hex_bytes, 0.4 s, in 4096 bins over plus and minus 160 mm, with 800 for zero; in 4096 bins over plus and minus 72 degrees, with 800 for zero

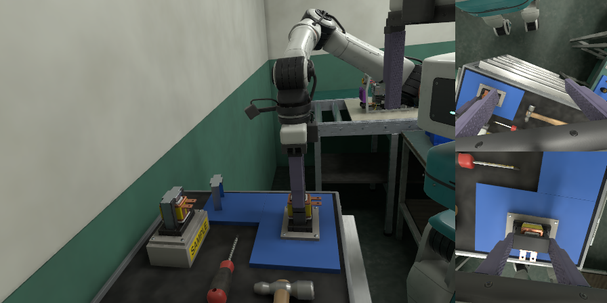R 114 350 620, 1 100 -1, 24 0 97, 65. L 276 141 453, 0 100 0, 28 0 -96, 128. Base. Camera 429, -4 35 93, 99 12 0

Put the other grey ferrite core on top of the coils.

807800822800800800605800800800800800800000800800800
